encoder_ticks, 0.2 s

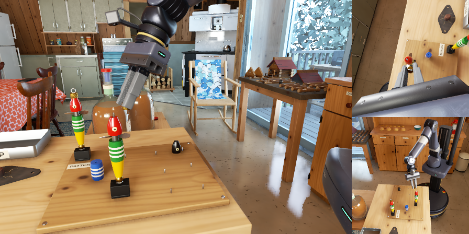R joints 5 34 85 33 50 102, 582 50 208, 29 40 -87, 81 -58 0, 17. Torso joints 507. Camera 355 448 320, 27 -91 -31, -96 -29 0
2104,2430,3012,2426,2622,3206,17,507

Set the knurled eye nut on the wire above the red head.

2094,2430,2992,2423,2637,3215,0,507
